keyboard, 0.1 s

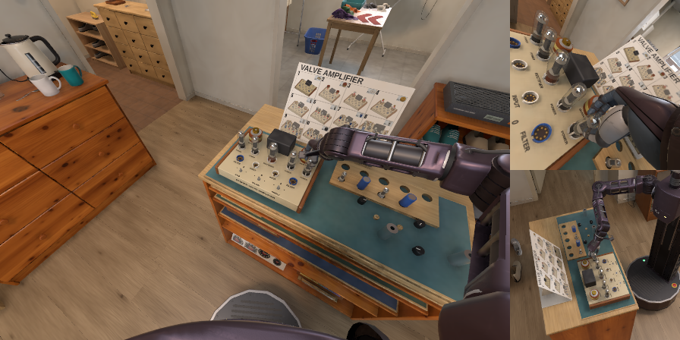R 181 479 411, -1 100 0, 1 0 100, 21, tips 12 22 104, 21 55 105, 5 57 104, -8 36 47, -18 35 43. Base. Head 5 52. Camera 606, 0 79 62, 100 0 0

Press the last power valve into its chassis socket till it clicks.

> x14 thumb -1 -3 1 index 0 2 0 middle 1 1 0
